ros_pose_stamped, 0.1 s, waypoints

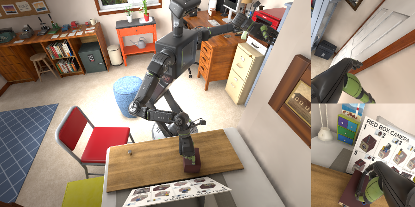R 432 -489 124, 20 13 -97, 57 -82 1, 35, tips 15 14 124, 15 83 125, 7 45 63, -10 42 56, -22 42 51. L 539 124 553, 73 -65 -20, -60 -75 26, 96, tips 15 12 123, 21 -106 124, 4 -106 125, -13 -107 122, -28 -104 102. Base. Camera 578 -901 939, -48 53 -69, 79 61 -8
right_pose: {position: {x: 0.4316, y: -0.4894, z: 0.1236}, orientation: {x: -0.948, y: -0.295, z: -0.116, w: 0.033}}
right_gripper: {position: 0.0353}
right_thumb: {thumb_x: 0.0151, thumb_y: 0.0136, thumb_z: 0.1240}
right_index: {index_x: 0.0146, index_y: 0.0829, index_z: 0.1254}
right_middle: {middle_x: 0.0065, middle_y: 0.0449, middle_z: 0.0629}
right_ring: {ring_x: -0.0104, ring_y: 0.0419, ring_z: 0.0562}
right_little: {little_x: -0.0220, little_y: 0.0417, little_z: 0.0512}
left_pose: {position: {x: 0.5391, y: 0.1239, z: 0.5527}, orientation: {x: 0.755, y: -0.177, z: 0.555, w: 0.302}}
left_gripper: {position: 0.0960}
left_thumb: {thumb_x: 0.0150, thumb_y: 0.0120, thumb_z: 0.1231}
left_index: {index_x: 0.0211, index_y: -0.1056, index_z: 0.1242}
left_middle: {middle_x: 0.0040, middle_y: -0.1062, middle_z: 0.1253}
left_ring: {ring_x: -0.0126, ring_y: -0.1069, ring_z: 0.1215}
left_little: {little_x: -0.0282, little_y: -0.1044, little_z: 0.1022}
base: {forward: 0.0000, left: 0.0000, turn_left: 0.000}

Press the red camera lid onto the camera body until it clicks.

right_pose: {position: {x: 0.4316, y: -0.4894, z: 0.1271}, orientation: {x: -0.947, y: -0.295, z: -0.121, w: 0.035}}
right_gripper: {position: 0.0201}
right_thumb: {thumb_x: 0.0157, thumb_y: 0.0334, thumb_z: 0.1213}
right_index: {index_x: 0.0164, index_y: 0.0636, index_z: 0.1233}
right_middle: {middle_x: 0.0066, middle_y: 0.0450, middle_z: 0.0629}
right_ring: {ring_x: -0.0107, ring_y: 0.0421, ring_z: 0.0561}
right_little: {little_x: -0.0212, little_y: 0.0408, little_z: 0.0517}
left_pose: {position: {x: 0.5394, y: 0.1247, z: 0.5522}, orientation: {x: 0.754, y: -0.177, z: 0.555, w: 0.303}}
base: {forward: 0.0001, left: 0.0001, turn_left: 0.000}
